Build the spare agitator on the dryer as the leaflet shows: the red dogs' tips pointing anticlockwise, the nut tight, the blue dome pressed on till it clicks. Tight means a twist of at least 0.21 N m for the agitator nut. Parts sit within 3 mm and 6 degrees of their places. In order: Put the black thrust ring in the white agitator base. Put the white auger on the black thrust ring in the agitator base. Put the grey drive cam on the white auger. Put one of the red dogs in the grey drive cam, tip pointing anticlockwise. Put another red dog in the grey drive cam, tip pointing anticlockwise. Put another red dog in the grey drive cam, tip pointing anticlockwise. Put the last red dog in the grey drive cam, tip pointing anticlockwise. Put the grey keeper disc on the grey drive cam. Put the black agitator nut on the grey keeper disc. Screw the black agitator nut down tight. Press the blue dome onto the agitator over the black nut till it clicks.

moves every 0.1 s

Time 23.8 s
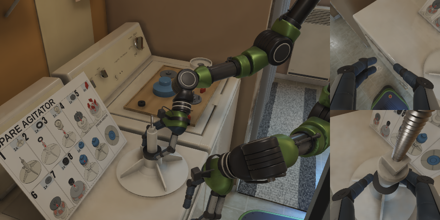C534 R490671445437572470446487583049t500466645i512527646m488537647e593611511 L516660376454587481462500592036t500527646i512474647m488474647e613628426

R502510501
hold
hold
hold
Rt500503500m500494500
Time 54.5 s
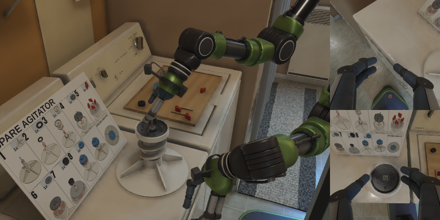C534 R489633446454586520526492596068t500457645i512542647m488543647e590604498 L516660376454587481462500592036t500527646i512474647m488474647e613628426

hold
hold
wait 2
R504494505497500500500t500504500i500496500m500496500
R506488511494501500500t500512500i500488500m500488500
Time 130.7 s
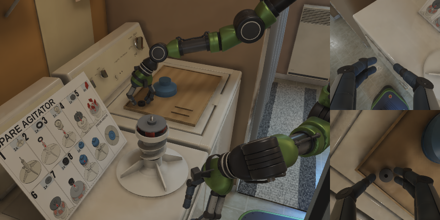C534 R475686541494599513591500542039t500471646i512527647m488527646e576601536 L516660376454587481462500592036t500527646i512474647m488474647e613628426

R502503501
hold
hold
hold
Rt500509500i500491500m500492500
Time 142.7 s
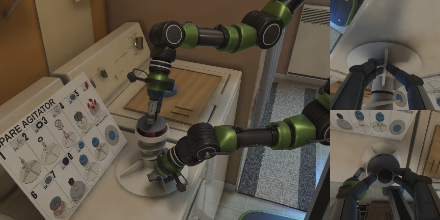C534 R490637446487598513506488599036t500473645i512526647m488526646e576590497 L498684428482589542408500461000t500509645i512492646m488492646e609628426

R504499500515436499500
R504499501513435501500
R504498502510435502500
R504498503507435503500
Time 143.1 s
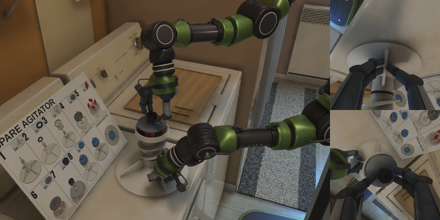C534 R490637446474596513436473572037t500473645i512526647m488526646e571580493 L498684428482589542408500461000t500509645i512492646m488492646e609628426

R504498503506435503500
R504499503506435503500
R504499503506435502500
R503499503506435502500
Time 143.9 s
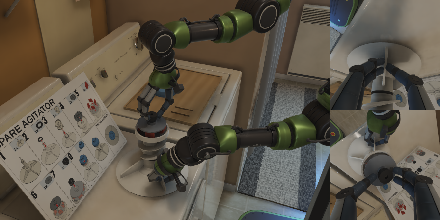C534 R490637447474594478433466435037t500473645i512526647m488526646e569575491 L498684428482589542408500461000t500509645i512492646m488492646e609628426

R501498503506434503500
R501498503506434504500
R501499503507435504500
R500499502507435504500
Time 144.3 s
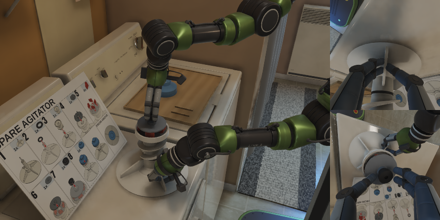C534 R490637447491595470501470405037t500473645i512526647m488526646e570577491 L498684428482589542408500461000t500509645i512492646m488492646e609628426

R500499501507435504500 Lm500523487
R500498500506435504500
R500498500506435504500
R500499500506435504500
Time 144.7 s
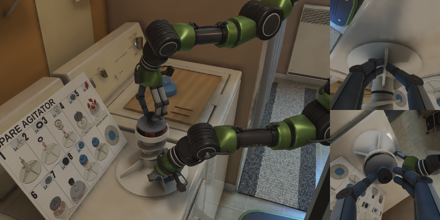C534 R490637446509597477570478433037t500473645i512526647m488526646e572581491 L498684428482589542408500461000t500509645i512492646m488492646e609628426

R500499500506435504500
R501499499506435504500
R501499499506436505500
R501498499505444504500
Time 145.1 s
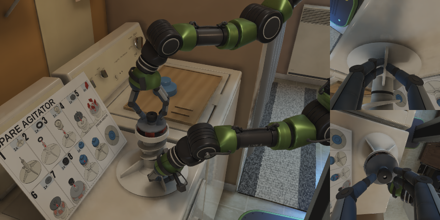C534 R490637446516599495599484501037t500473645i512526647m488526646e573583492 L498684428482589542408500461000t500509645i512492646m488492646e609628426

R501498500504455503500
R502498501502472502500
R502499501
hold
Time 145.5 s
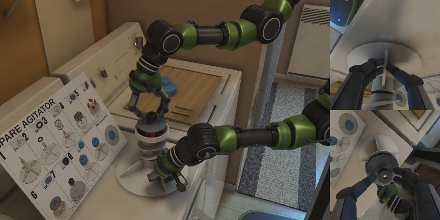C534 R489637446514599503594486532037t500473645i512526647m488526646e574584493 L498684428482589542408500461000t500509645i512492646m488492646e609628426

hold
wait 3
R503499502
hold
hold
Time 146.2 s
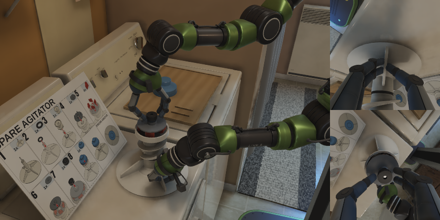C534 R490637446514599503594486532037t500473645i512526647m488526646e574585493 L498684428482589542408500461000t500509645i512492646m488492646e609628426

R503498501
hold
hold
hold
Rt500504500i500495500m500496500
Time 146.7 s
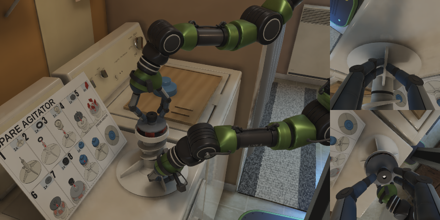C534 R490637446514599503594486532036t500473645i512526647m488526646e574585493 L498684428482589542408500461000t500509645i512492646m488492646e609628426

Rt500505500
Ri500494500m500496500
Rt500499500i500494500m500496500
Rt500499500m500496500
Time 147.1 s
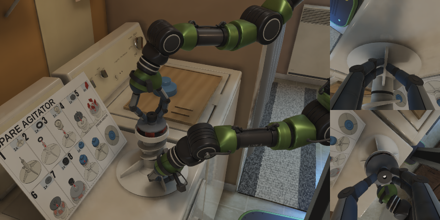C534 R490637446514599503594486532029t500475646i512519647m488521646e574585493 L498684428483589542408500461000t500509645i512492646m488492646e609628426

R502499501500501500500m500496500 Li500523487m500523486
Rt500504499i500498499m500499500
R502499501499502500500t500507498i500496498m500498499
R502499502499509500500m500499499
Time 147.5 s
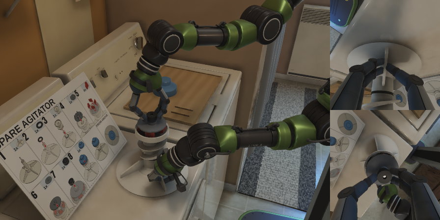C534 R490637446514599502594486530025t500476645i512518646m488519646e574585493 L498684428483589542408500461000t500509645i512492646m488492646e609628426

R502499502498518499500i500496499m500498499
R502498503497532499500t500506499i500495499
R502498504496544498500t500507498m500496499
R503499504495554497500t500508498i500495498
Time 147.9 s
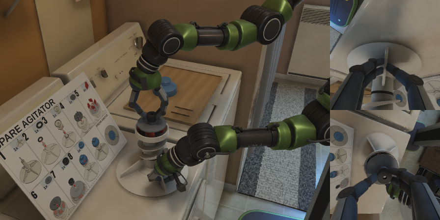C534 R490637446515598492598484491024t500477645i512517646m488519646e574585493 L498684428482589542408500461000t500509645i512492646m488492646e609628426

R503499504495561497500i500494498
R504499504495564497500
R504499504495565497500t500508498m500495499
R504499503494566497500t500509498i500493498m500494498
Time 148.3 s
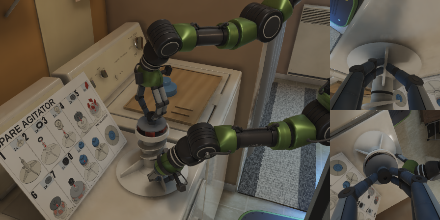C534 R490637447507597476564478427024t500477645i512517646m488519646e573582492 L498684428482589542408500461000t500509645i512492646m488492646e609628426

R505499503494566497500t500508498i500494498m500494498 Lt500475486
R505499503494565496500t500506498m500495498
R505499502494565496500i500494498m500494498
R505499501494565496500t500507499i500493498m500493498
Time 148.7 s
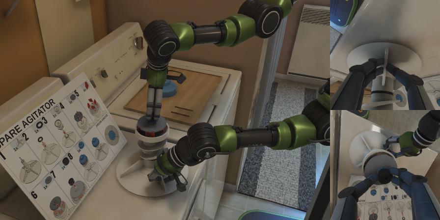C534 R490637447488595471493470405024t500478644i512518647m488520647e571579491 L498684428482589542408500461000t500509645i512492646m488492646e609628426

R506499501494565496500t500505499i500493498
R505499501494565496500
R505499500494566496500t500505499i500492497m500491497
R505499500493566496500m500492497
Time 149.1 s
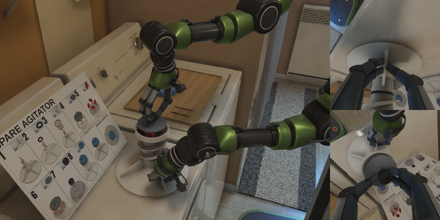C534 R491637446472594480427466441025t500478645i512519647m488521647e569575490 L498684428482589542408500461000t500509645i512492646m488492646e609628426

R504498500493566496500i500491497m500491497
R504498500493565497500t500506498i500490496m500490496
R503498499493565497500t500507498i500489496m500489496
R502499499493566497500
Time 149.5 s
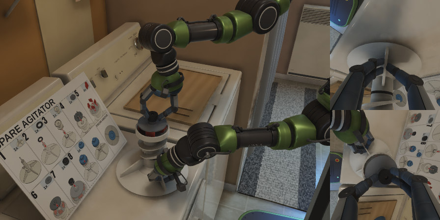C534 R491637446467594499406467512024t500479644i512519647m488520646e569576491 L498684428482589542408500461000t500509645i512493646m488492646e609628426

R502499499493566497500
R501499499493566497500
R501499499493566497500
R500499499493566498500
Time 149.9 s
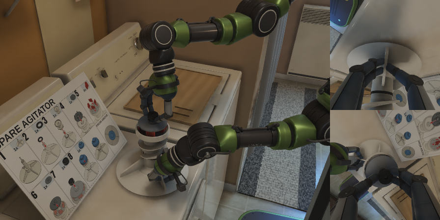C534 R491637446477596515443474578024t500478644i512519647m488520646e570579493 L498684428482589542408500461000t500509645i512493646m488492646e609628426

R500499499493566498500
R500499500493566498500
R499498500493566498500
R499499500493566498500
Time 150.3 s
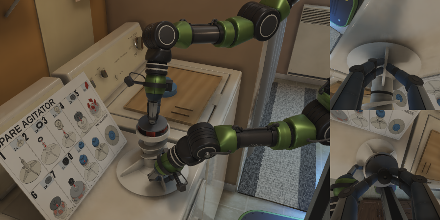C534 R490637446496598519515481597024t500477645i512517646m488518645e572582494 L498684428482589542408500461000t500509645i512493646m488492646e609628426

R499499500494564499500t500509498i500491497m500493498
R499498500495556499500
R499498500496546500500
R500498500497529501500
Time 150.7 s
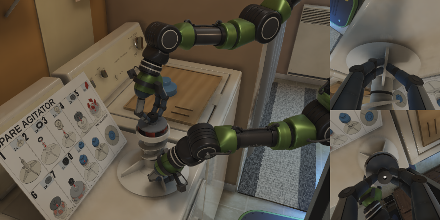C534 R490638446510599512570484569023t500477645i512517646m488518645e573584494 L498684428483589542408500461000t500509645i512493646m488492646e609628426

hold
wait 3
Rt500507498i500494498m500495499
Rt500502499i500498499m500498499
R501498500500499501500t500499500i500501500m500501500
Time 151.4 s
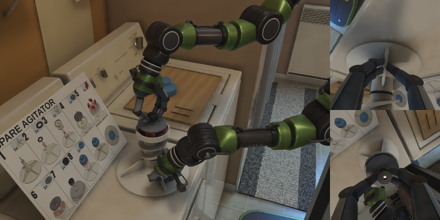C534 R490638446510599511575485564024t500477645i512517646m488518646e574585494 L498684428483589542408500461000t500509645i512493646m488492646e609628426

R501498500500497501500t500498500i500502500m500502500
R501498500501490502500t500497500i500503500m500503500
R501498500502481502500t500496500i500504500m500504500
R502498501503468503500t500498500
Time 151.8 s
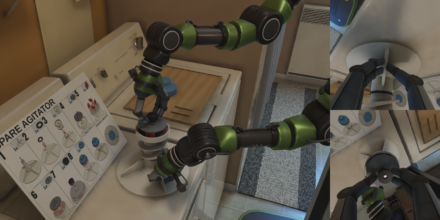C534 R490638446508599513568485571031t500474646i512521647m488521646e574585494 L498684428482589542408500461000t500509645i512493646m488492646e609628426

R503498501504456503500
R504499501505445503500i500502500m500502500
R504499500505439503500i500504500m500502501
R504499500505436503500m500502501
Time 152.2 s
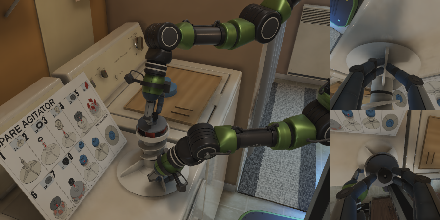C534 R490637446495598520517481597035t500473646i512524647m488524646e573584494 L498684428482589542408500461000t500509645i512493646m488492646e609628426

R505499501505435503500m500502501
R504499502506434503500
R504498502506434503500m500501500
R504499502506435503500
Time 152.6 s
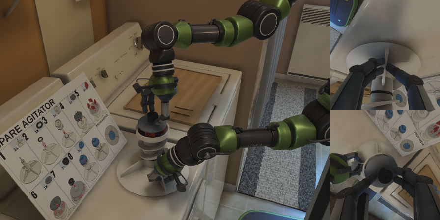C534 R491638446476596515444474579037t500473646i512526647m488526647e571581493 L498684428482589542408500461000t500509645i512493646m488492646e609628426

R504499503506435503500
R504499503506435503500
R504499504506435502500
R503498504506435502500
